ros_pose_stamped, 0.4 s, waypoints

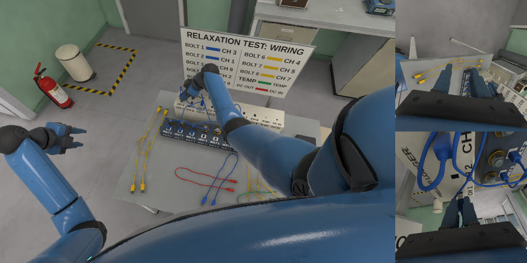R 705 -183 1000, 32 46 -83, -82 57 0, 15. L 556 265 1124, 40 -32 -86, 67 -54 51, 40. Base. Head -21 60. Camera 93 -24 1747, 46 -18 -87, -36 -93 0
right_pose: {position: {x: 0.7052, y: -0.1825, z: 0.9998}, orientation: {x: -0.444, y: 0.846, z: 0.137, w: 0.261}}
right_gripper: {position: 0.0149}
left_pose: {position: {x: 0.5560, y: 0.2650, z: 1.1238}, orientation: {x: 0.870, y: 0.416, z: 0.116, w: 0.237}}
left_gripper: {position: 0.0399}
base: {forward: 0.0000, left: 0.0000, turn_left: 0.000}
head: {pan: -0.365, tilt: 1.052}

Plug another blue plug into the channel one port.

right_pose: {position: {x: 0.7044, y: -0.1827, z: 0.9905}, orientation: {x: -0.443, y: 0.847, z: 0.140, w: 0.258}}
right_gripper: {position: 0.0000}
left_pose: {position: {x: 0.5557, y: 0.2648, z: 1.1240}, orientation: {x: 0.870, y: 0.416, z: 0.116, w: 0.237}}
head: {pan: -0.363, tilt: 1.051}
